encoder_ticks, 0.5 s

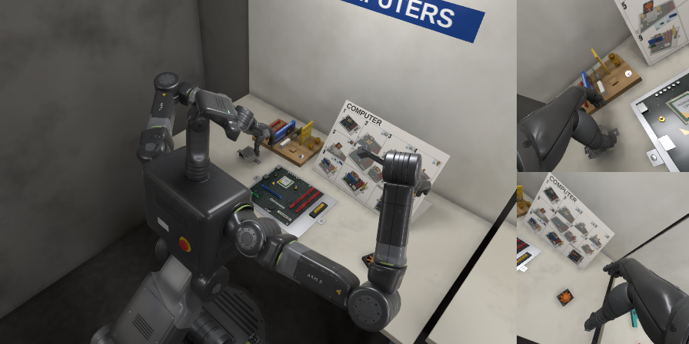R joints 150 86 -86 107 97 -108 22, 341 -444 334, 0 0 -100, 100 0 0, 96, tips 15 -12 123, 21 106 124, 4 106 125, -13 107 122, -28 104 102. L joints 110 48 -101 126 58 -78 85, 474 147 79, 1 -1 -100, -100 -2 -1, 64, tips 15 -9 125, 23 -87 126, 6 -89 125, -10 -40 65, -21 -39 59. Torso joints 203. Base. Camera -424 -666 1110, 53 49 -69, 69 -72 1
3754,3027,1065,3268,3150,823,2302,96,15,-12,123,21,106,124,4,106,125,-13,107,122,-28,104,102,3301,2589,903,3479,2713,1164,3013,64,15,-9,125,23,-87,126,6,-89,125,-10,-40,65,-21,-39,59,203,0,0,2048

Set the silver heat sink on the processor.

3753,3028,1065,3268,3149,824,2301,96,15,-12,123,21,106,124,4,106,125,-13,107,122,-28,104,102,3300,2744,878,3524,2698,1213,2922,72,15,-3,125,23,-91,125,6,-90,125,-10,-41,66,-21,-39,60,203,0,0,2048
